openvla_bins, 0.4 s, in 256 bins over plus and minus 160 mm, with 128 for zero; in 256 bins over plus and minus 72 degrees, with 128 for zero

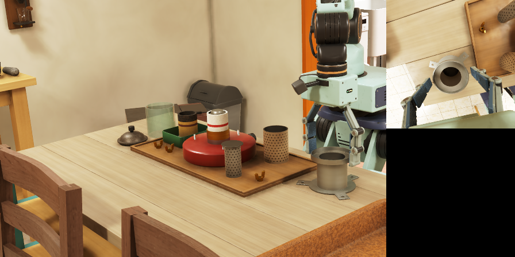R 310 57 1372, 7 96 29, -60 -19 78, 112. Base. Camera 547, -7 -96 -29

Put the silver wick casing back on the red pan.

128 131 129 128 128 128 207 128 128 128
